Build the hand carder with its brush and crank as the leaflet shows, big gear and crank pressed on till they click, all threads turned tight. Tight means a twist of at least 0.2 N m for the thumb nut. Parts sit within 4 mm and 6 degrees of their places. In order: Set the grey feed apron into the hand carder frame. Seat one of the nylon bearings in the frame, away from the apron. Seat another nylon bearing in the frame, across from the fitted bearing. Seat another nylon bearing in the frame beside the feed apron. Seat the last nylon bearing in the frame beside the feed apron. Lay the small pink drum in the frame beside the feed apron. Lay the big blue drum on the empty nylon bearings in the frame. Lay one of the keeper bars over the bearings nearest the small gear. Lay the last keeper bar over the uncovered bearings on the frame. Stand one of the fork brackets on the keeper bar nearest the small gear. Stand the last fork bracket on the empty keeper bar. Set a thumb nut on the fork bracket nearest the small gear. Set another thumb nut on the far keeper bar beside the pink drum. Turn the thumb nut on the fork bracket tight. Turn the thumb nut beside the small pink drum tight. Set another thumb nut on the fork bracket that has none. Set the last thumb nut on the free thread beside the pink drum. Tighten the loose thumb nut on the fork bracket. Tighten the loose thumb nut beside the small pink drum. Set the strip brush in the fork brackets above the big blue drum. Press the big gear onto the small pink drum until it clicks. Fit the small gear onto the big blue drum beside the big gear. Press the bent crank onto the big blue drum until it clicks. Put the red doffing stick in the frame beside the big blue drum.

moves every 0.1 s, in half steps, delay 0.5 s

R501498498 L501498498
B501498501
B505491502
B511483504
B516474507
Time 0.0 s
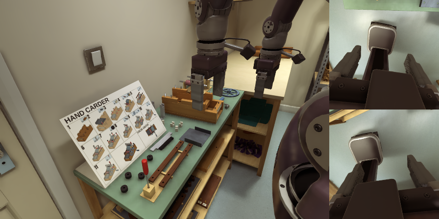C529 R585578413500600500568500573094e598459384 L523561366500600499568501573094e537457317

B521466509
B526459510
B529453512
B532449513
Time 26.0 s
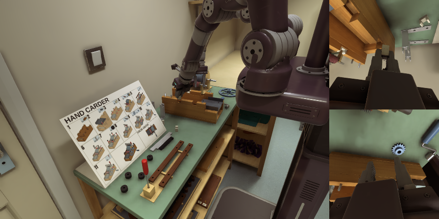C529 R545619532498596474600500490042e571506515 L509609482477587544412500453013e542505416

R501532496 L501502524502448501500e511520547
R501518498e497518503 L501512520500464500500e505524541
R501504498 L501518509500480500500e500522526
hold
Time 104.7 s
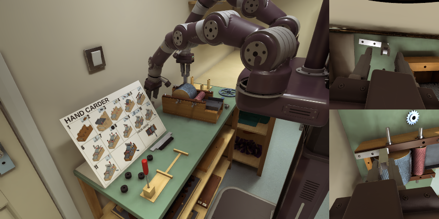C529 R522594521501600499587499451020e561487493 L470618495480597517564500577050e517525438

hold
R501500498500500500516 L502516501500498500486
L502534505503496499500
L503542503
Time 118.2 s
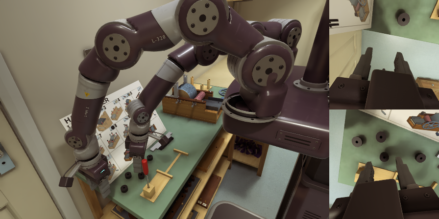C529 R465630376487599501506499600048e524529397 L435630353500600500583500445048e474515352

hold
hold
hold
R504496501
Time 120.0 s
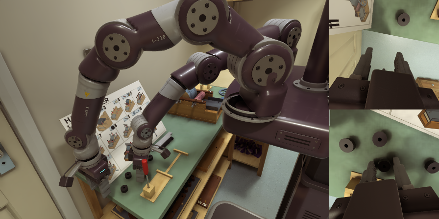C529 R465643376486599501506500600038e525545398 L435630353500600500583500445048e474514352

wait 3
R502492501
R503468499
R504438500
R504406500
R504386501
R504374501
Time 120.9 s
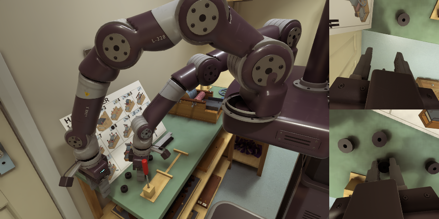C529 R465643376486599501506500600024e525546398 L435630353500600500583500445048e474514352

R504372501
R505372504
R507376514 L505498504
R515392543501504498500 L517500522
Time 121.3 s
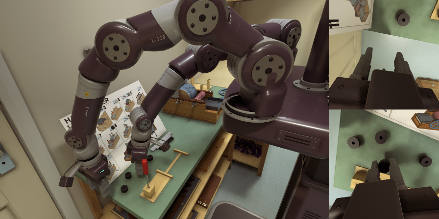C529 R465631376485599501506500600024e524532397 L435630353500600500583500445048e474514352

R524414576500508500500 L531502542
R532448603500510500500 L545504565
R538478616501510498500 L556504582
R538492621501510498500 L561506586
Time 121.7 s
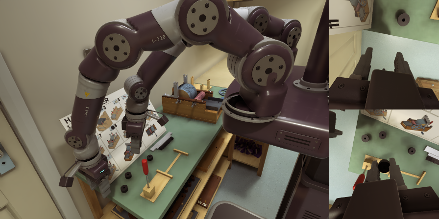C529 R465605376485599501506500600024e526509398 L435630353500600500583500445048e474514352

R538496622503510499500 L556510580502500501500
R538498622503510499500 L538518556
R538498622503510499500 L523526528
R538500622501510498500 L511518511
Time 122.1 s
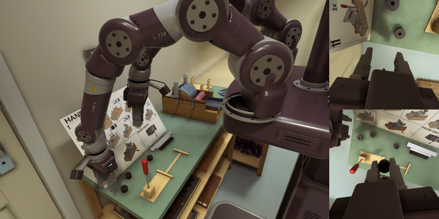C529 R469587390485599501510501599024e531490408 L441631361500600500583500445048e476513358

R540500623500512500500 L503506503
R540498623502512501500
R540496623503510499500
R540498623501510498500
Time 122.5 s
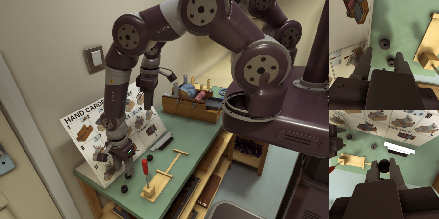C529 R476586416486599502518501598024e534482421 L451634377499600500583500445048e480513369

R540498623500510500500
R539498625502510501500
R537498624503512499500
R538498622503512499500
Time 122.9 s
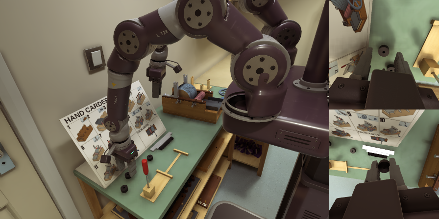C529 R482586442486599503525501597024e538479435 L452637379500600500583500445048e479515370

R540500623502510501500
R540500623502510501500
R540498623503510499500
R540498623503512499500
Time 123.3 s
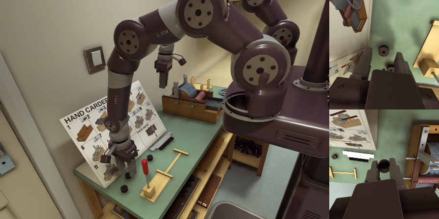C529 R490586469486599503532501595024e542478450 L452637379500600500583500445048e479515370

R538502622502512501500
R536514615502510501500
R533530601502510501500
R523558567
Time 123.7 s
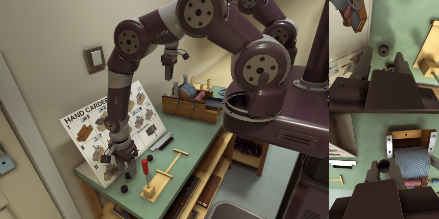C529 R497586495486599505539501592024e546482464 L452637379500600500583500445048e479515370

R511580532
R505578510
R502560501
R503532499
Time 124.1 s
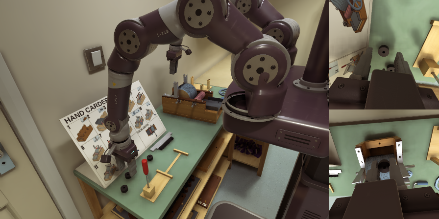C529 R503588520487599506546501589024e550490477 L452637379500600500583500445048e479515370

R503510499500500500500
hold
hold
hold
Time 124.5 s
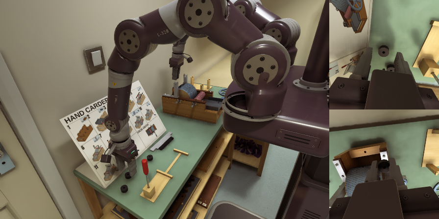C529 R506602530487599506549501587024e550503485 L452637379500600500583500445048e479515370

hold
R499498497 L501498498
hold
hold
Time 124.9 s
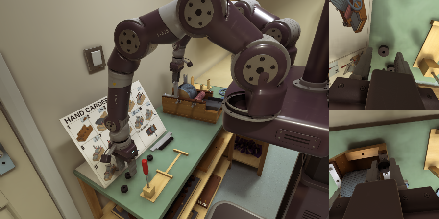C529 R506607530487599506549501587024e549506486 L452637379500600500583500445048e479515370

L501500498
hold
L501498498
L501506498500500500490
L501522498
L501530498
L501530498
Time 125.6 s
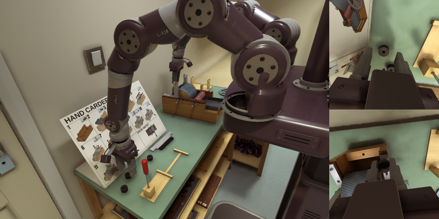C529 R506607530487599506549501587024e549506485 L452637379500600500583500445048e479515370

L501522498
L501510498
L503500499500500500462
L503498499
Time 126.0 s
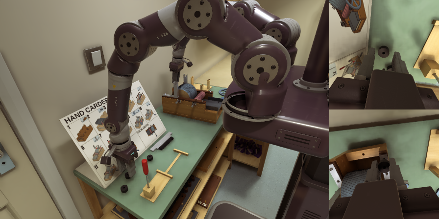C529 R506607530487599506549501587024e549506485 L452639379500600500583500445038e479518370

hold
hold
L507488505500498500500
L516472515500494500500
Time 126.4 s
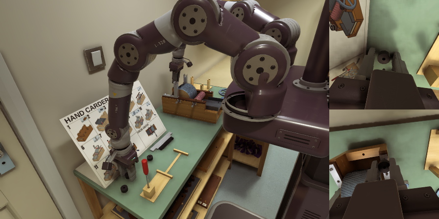C529 R506607530487599506549501587024e549506485 L452644378500600500583500445038e478522370

L534462535500488500500
L556464559500480500500
R503498499 L573468576501476498500
L579468583503472499500
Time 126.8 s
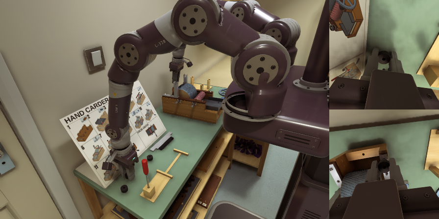C529 R506607530487599506549501587024e549506485 L452644378500600500583500445025e478522370

L581468584503472499500
L581468584501472498500
L581468584501470496500
L583468584503470497500
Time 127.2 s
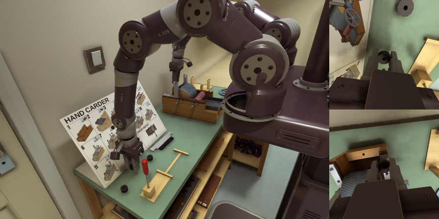C529 R506607530487599507549501587024e549506485 L459638386500600499588500453025e482515376

L584468582503472499500
L582468582501472498500
L581468584501472498500
L581468584501472496500
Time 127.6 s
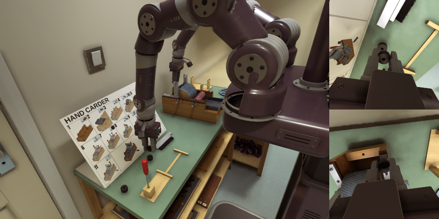C529 R506607530487599506549501587024e549506485 L475631404499600499596501472025e494507390

L581468584501470496500
L581468584501470498500
L582468582501472498500
L582468582503472499500
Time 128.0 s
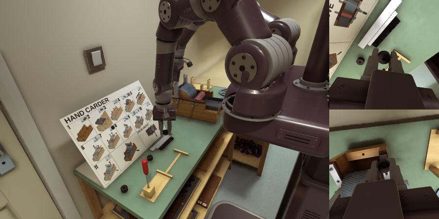C529 R506607530487599506549501587024e549506485 L492624422499600500600501493025e508502401

L581468584503470497500
L580468581501470496500
L578468580501472498500
L575468577501474498500
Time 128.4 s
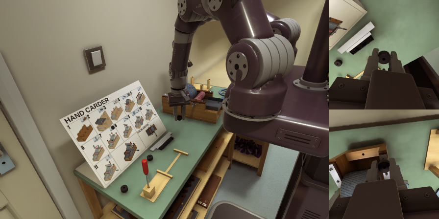C529 R506607530487599506549501587024e549506485 L509618440499600499599501515025e521499409

L563480564503478499500
L542500540503486499500
L522510521501492498500
L508506507
